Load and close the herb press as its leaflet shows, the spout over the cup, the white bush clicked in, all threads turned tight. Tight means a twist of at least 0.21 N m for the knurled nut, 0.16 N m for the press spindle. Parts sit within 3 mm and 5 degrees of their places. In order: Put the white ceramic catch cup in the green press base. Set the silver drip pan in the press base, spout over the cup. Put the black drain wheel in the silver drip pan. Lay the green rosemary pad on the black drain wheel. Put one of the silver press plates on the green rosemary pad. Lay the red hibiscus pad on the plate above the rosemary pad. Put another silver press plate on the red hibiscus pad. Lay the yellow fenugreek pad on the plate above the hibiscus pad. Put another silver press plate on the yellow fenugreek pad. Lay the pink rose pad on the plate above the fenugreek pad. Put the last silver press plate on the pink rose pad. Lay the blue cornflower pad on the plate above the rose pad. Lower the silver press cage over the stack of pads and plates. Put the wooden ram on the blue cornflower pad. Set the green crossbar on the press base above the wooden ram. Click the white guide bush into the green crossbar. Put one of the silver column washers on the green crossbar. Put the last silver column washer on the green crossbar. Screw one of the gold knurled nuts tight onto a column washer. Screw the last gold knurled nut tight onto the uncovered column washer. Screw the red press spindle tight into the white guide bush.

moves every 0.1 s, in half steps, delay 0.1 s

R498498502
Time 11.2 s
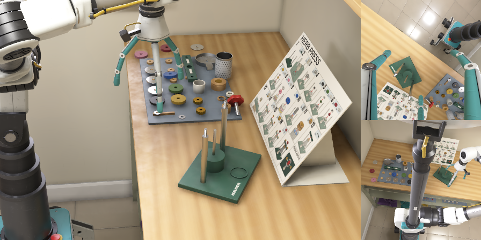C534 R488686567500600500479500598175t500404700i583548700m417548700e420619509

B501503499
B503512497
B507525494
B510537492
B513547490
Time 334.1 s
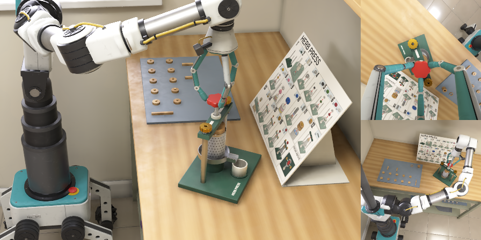C534 R530698573500600500483500599045t500472699i525515699m474514699e446656563

R496498504500644500500
R496498504500644500500e498498500
R496498504500646500500
R496498504500646500500
R496498504500620500500
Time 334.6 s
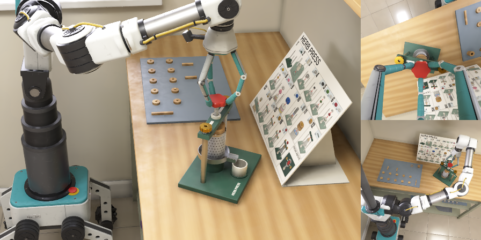C534 R530698573500600500581500558045t500472699i525515699m474514699e446656563

R498498504500576500500
R498498504500512500500t500509498i487493497m513493497
R498498504500446500500t500499500i499500500m500500501
R498498502500396500500i501500500m499500500e504498502
R498498502500368500500t500499500i502500500m499501500
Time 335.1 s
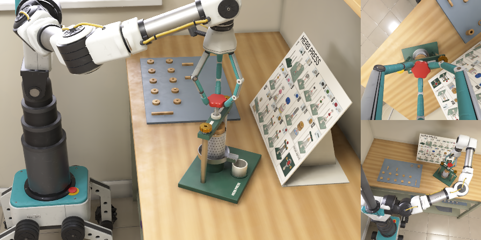C534 R530698573500600500588500547048t500470699i525516699m472514700e446656563

R498498502500358500500t500499500i502500500m500501499
R498496502500354500500t500498500i503501500m499502500
R496496502500352500500t500495500i504502500m497503500
R496496502500352500500t500495500
R496498502500352500500e500500500
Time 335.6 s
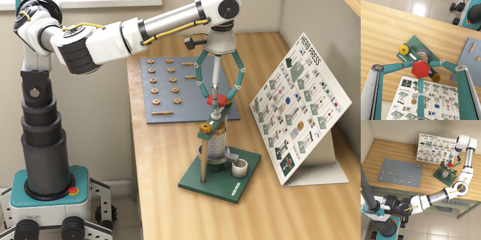C534 R530698573500600500508500600056t500466699i530518699m470517700e446656563

R498498502500354500500t500499501
R498496504500354500500
R498498504500352500500
R498498502500352500500
R496498502500352498500
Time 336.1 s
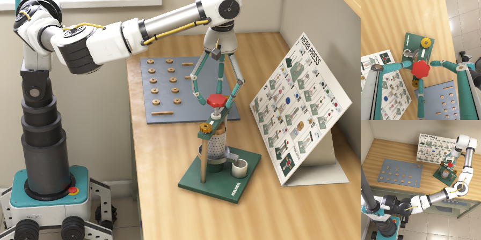C534 R530698573500600500413499549059t500464700i531518699m469518700e447657563

R496496502500354498500e500498500
R496496502500354500500
R498496502500352500500
R498496504500352500500
R496498502500352500500
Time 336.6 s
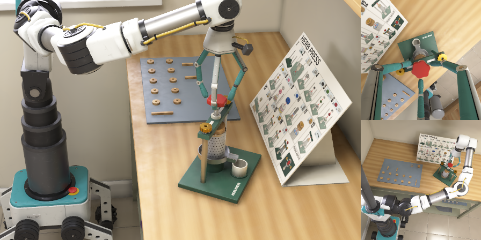C534 R530698573500600500409500459059t500464700i531518699m469518700e446656563

R496498502500354498500
R496498502500354500500e500500500
R498496502500354500500
R498496504500352500500
R498496504500352500500
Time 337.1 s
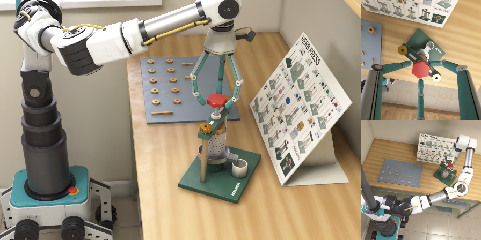C534 R530698573500600500488500401059t500464700i531518699m469518700e446657563

R496498502500352500500
R496498502500352500500
R496498502500352500500t500506500i496497500m505497500e500500500
R498498502500354500500
R498496502500378500500t500506500
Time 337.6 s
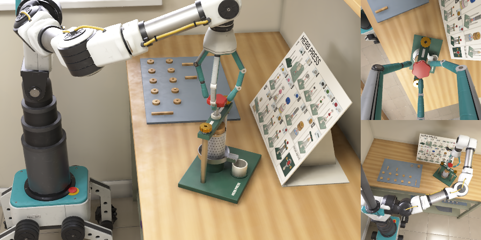C534 R529698573500600500580500439054t500467700i529517699m471517700e447658563

R498496504500422500500t500506500i500500501m505497500
Rt500502500i499499500m502499500
R498498502500486500500t500508498i489493497m512495497
R498498502t500515495i480488494m521490493
Rt500520494i475486492m527486491
